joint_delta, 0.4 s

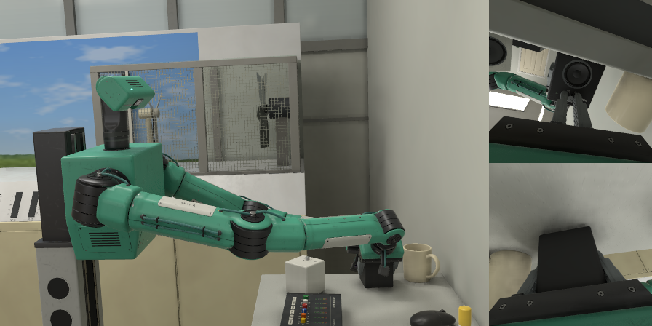R joints 77 9 -75 35 -69 75 -76, 794 -15 44, -6 64 -76, -100 -9 0, 80. L joints 58 15 -50 41 140 -68 90, 788 44 70, 9 -100 0, 99 9 -10, 11. Torso joints 574. Camera 598 -1602 586, -10 98 -14, 99 10 -5

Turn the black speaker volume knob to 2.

R500500499500500502499490 L500500502501499501815489
